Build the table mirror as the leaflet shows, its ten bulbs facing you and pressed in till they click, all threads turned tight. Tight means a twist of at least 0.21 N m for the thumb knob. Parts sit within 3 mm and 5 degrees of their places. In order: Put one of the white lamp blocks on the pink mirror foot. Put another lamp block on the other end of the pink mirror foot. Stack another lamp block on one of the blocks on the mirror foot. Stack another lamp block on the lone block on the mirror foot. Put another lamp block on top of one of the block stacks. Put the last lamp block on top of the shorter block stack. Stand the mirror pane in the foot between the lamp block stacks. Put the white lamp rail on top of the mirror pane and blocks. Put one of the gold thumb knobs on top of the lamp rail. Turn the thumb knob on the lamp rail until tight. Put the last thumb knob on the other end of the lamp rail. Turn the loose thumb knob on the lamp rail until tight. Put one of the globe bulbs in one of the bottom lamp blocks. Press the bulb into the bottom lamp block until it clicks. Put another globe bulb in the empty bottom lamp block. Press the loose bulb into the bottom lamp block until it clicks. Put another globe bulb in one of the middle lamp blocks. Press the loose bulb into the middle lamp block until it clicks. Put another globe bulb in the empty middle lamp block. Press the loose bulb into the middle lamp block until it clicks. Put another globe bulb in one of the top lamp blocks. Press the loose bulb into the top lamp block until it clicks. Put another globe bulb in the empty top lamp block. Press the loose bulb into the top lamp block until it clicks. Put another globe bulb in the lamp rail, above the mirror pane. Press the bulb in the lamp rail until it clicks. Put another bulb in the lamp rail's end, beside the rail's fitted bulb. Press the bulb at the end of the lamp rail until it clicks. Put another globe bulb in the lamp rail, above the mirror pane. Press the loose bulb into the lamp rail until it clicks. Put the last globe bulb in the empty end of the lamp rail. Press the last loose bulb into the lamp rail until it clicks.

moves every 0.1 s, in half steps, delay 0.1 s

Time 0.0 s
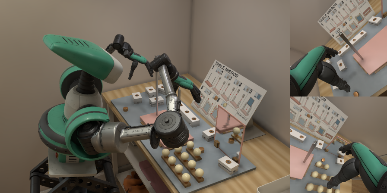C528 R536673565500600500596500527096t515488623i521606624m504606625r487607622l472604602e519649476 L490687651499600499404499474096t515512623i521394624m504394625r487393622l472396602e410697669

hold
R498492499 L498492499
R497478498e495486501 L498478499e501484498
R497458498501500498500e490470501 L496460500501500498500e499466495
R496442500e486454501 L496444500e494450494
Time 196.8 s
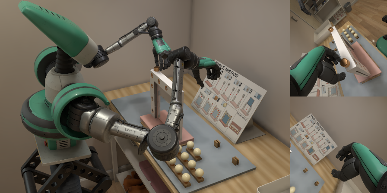C528 R558645557531594513566468568037t515521624i521573626m504572626r487573621l473575609e511652463 L514669644501600500458501591034t515477624i521428626m504429625r488428622l473426609e434659655

L449500482
L446500479i501506499
L444500478i501506499
L451500477m501506499
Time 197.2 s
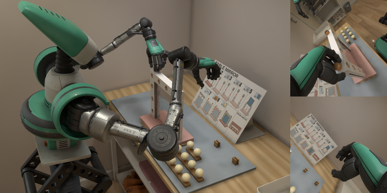C528 R558645556531594514566468568037t515521624i521573626m504572626r487573621l473575609e511652462 L506669640501600500458501591036t515477624i521429626m504424626r487427622l473426609e428662658

L477500478i500499500m500505499
L512500484i500499500m500501500r500506499
L559500506r500503499
L586500529r500501500
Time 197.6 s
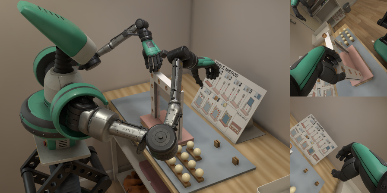C528 R557645557531594513566468568037t515521624i521573626m504572626r487573621l473575609e511652463 L505669638501600500458501591033t515477624i521429625m504429625r487429621l473426609e427663658

L569500541r500499500
L529500538
L484498519e484494510
L459498498
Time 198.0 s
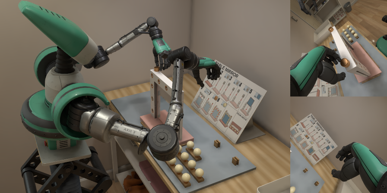C528 R558645557531594513566468568037t515521624i521573626m504572626r487573621l473575609e511652463 L514670644500600499458501591034t515477624i521429625m504429625r487428621l473426609e435660655

L447500482i500501500
L444500478i500507499
L445500476i500507499
L451498477i500502500
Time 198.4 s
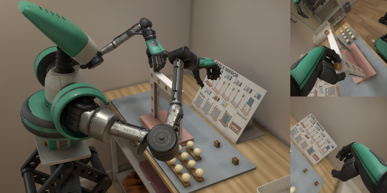C528 R558645556531594514566468568037t515521624i521573626m504572626r487573621l473575609e511652462 L505670640501600500458501591036t515477624i521429625m504424627r487427622l473426609e427662658

L477500478m500505498
L512500484i500499500m500501499r501505499
L560500504
L586498529m500499501r500501500
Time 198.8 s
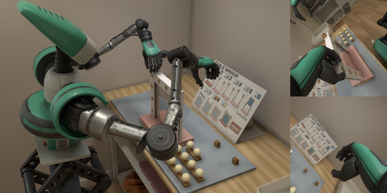C528 R557645557531594513566468568037t515521624i521573626m504572626r487573621l473575609e511652463 L505669638501600500458501591033t515477624i521429625m504429625r488429621l473426609e427663658

L569500541
L529500538r500499500
L484500519
L459498498
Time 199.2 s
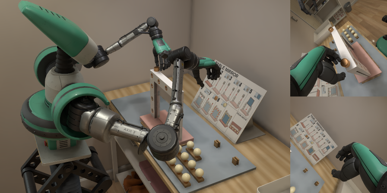C528 R558645557531594513566468568037t515521624i521573626m504572626r487573621l473575609e511652463 L513670644501600500458501591034t515477624i521428625m504429626r488428621l473426609e434660655

L449498482
L444500478
L445500476i501507499
L451500477i500503500m501506498e457508515
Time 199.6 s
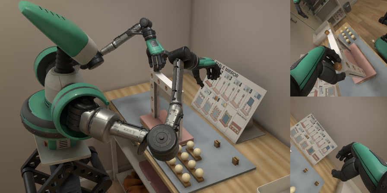C528 R558645556531594514566468568037t515521624i521573626m504572626r487573621l473575609e511652462 L504670640501600500458500591035t515477624i521429625m504426626r487425622l473426609e425663658

L479498479i500500501
L512500484m500501500r500505500
L548500501i500499500m500499500r500503500
L564500519500498500500r500501500
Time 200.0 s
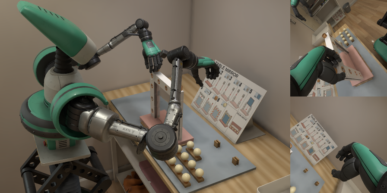C528 R557645557531594513566468568037t515521624i521573626m504572626r487573621l473575609e511652463 L505670637501600500458501591033t515477624i521429626m504429625r487429622l473426609e426663658

L548498520500486500500r500499500
L519498511500470500500r500499500
L500498504501444498500
L496498500501422498500
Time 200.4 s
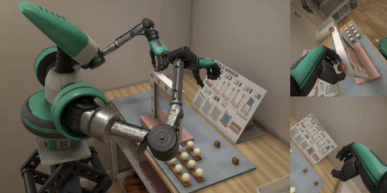C528 R558645557531594513566468568037t515521624i521573626m504572626r487573621l473575609e511652463 L511670640500600500446500584034t515477624i521429626m504428625r487428621l473426609e430662657

L497498501499408497500
L500500500498406499500
L501500498498406499500
L499498497498414499500
